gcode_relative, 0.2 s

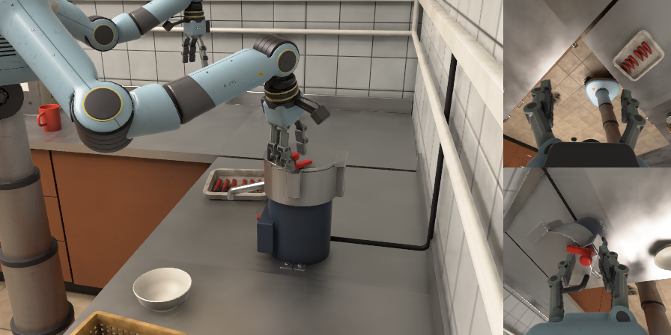R 495 -477 281, 28 13 -95, -92 -23 -31, 42. L 614 241 346, 0 0 -100, 0 -100 0, 104. Camera -75 -1277 659, 47 80 -38, 86 -51 -2

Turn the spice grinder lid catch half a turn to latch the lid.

T1 G91 G1 X2.1 Y0.3 Z-6.6 A0.0 B0.1 C-0.2 S11.9
